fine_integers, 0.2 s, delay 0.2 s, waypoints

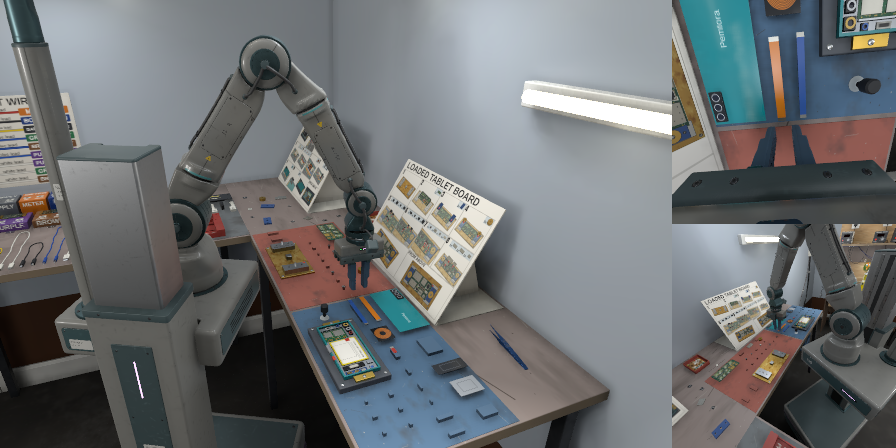R 146 -388 41, 0 0 -100, -47 88 0, 21. Base. Camera -817 -456 636, 90 12 -41, 12 -99 0
14618,-38789,4096,7629,-30473,-28,2057,0,0,0

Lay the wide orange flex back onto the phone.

14795,-38923,3386,7645,-30500,4,2057,-7,-3,-7
